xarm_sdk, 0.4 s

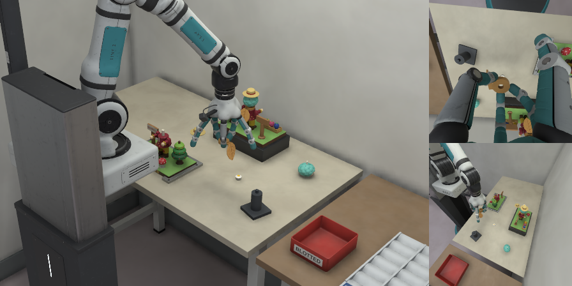R 409 -133 196, 0 -1 -100, 78 63 -1, 29, tips 0 -21 146, 91 -30 144, 14 19 146, -13 18 147, -89 -29 145. Base. Camera -848 -1222 1176, 64 57 -51, 67 -74 2
arm.set_servo_cartesian([409.1, -132.9, 196.0, -179.6, 0.5, 128.9])
arm.set_gripper_position(157)
arm.move_thumb(0.0, -21.4, 146.3)
arm.move_index(91.4, -29.6, 144.0)
arm.move_middle(14.2, 19.1, 146.2)
arm.move_ring(-13.2, 18.4, 146.8)
arm.move_little(-89.0, -29.0, 145.3)
base.move(0.0, 0.0, 0.0)

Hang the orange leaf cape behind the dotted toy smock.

arm.set_servo_cartesian([412.0, -30.5, 200.9, -180.1, 0.5, 157.7])
arm.set_gripper_position(79)
arm.move_thumb(0.0, -11.5, 141.4)
arm.move_index(88.9, -29.1, 145.4)
arm.move_middle(9.4, 13.2, 143.2)
arm.move_ring(-8.0, 10.7, 142.6)
arm.move_little(-88.7, -28.7, 145.6)
base.move(-0.1, 0.0, 0.0)
